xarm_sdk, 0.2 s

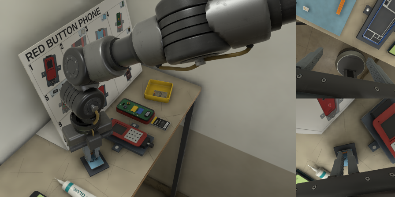R 622 -183 28, 0 0 -100, -67 -75 0, 11. L 570 225 117, 0 0 -100, 0 -100 0, 110. Base. Camera 386 209 654, 17 -71 -69, -96 -26 4
right.set_servo_cartesian([622.1, -182.7, 27.6, 180.0, -0.3, -41.8])
right.set_gripper_position(85)
left.set_servo_cartesian([570.4, 225.1, 117.3, 180.0, 0.0, 0.0])
left.set_gripper_position(850)
base.move(0.0, 0.0, 0.0)

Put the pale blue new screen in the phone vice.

right.set_servo_cartesian([621.8, -183.3, 27.4, 180.0, -0.4, -41.8])
right.set_gripper_position(46)
left.set_servo_cartesian([570.5, 225.1, 117.1, 180.0, 0.0, 0.0])
base.move(0.2, 0.0, 0.0)
